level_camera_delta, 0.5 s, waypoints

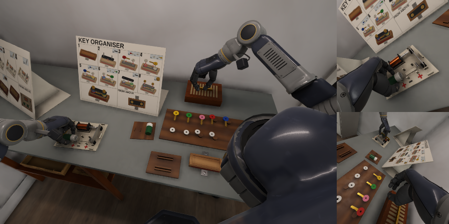R 134 407 476, 0 100 0, -99 -1 16, 13, tips 15 33 124, 23 61 125, 6 61 125, -10 40 66, -22 39 60. L -398 537 326, -2 100 0, -11 0 -99, 18, tips 15 -24 124, 15 -68 125, 7 -45 62, -10 -42 56, -22 -42 51. Base. Head -34 50. Camera 567, 0 76 65, 100 0 0

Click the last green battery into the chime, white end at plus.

R500500500t500500500m500501500r500500500l500500500 L539422506498471498499t500499500i500498500m500502511r500501508l501502506 B500500500 E501500
